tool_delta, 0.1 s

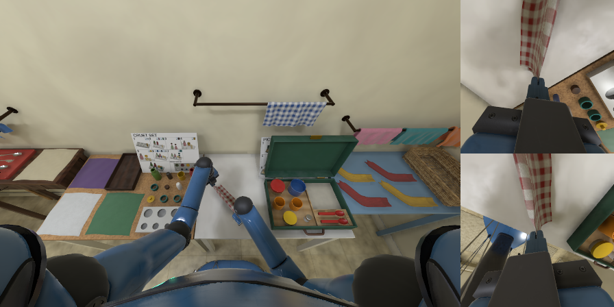R 65 828 229, 6 100 6, 76 -9 64, 2. L -108 831 431, 7 100 6, -76 9 -65, 2. Base. Head 0 50. Camera 961, 0 78 62, 100 0 0

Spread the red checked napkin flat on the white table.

R500517482497500500498 L500484482502500500498 B500500500 E499500
